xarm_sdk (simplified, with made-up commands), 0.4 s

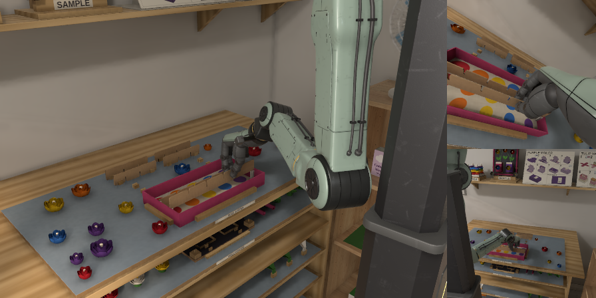R 448 -177 930, 14 3 -99, 94 -32 13, 0, tips 20 49 148, 31 64 150, 8 69 148, -14 52 67. Base. Camera -256 697 1506, 59 -70 -41, -77 -64 0
arm.set_servo_cartesian([447.6, -177.5, 929.7, 172.7, -4.3, 72.0])
arm.set_gripper_position(0)
arm.move_thumb(19.5, 48.9, 147.9)
arm.move_index(31.4, 63.6, 149.9)
arm.move_middle(8.0, 69.0, 148.5)
arm.move_ring(-13.5, 52.0, 67.0)
base.move(0.0, 0.0, 0.0)

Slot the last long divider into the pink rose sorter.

arm.set_servo_cartesian([448.2, -177.5, 926.7, 172.8, -4.8, 72.2])
arm.move_thumb(23.0, 64.0, 142.1)
arm.move_index(28.3, 54.9, 146.0)
arm.move_middle(7.6, 63.9, 146.4)
arm.move_ring(-13.5, 52.1, 66.9)
base.move(0.2, 0.0, 0.0)
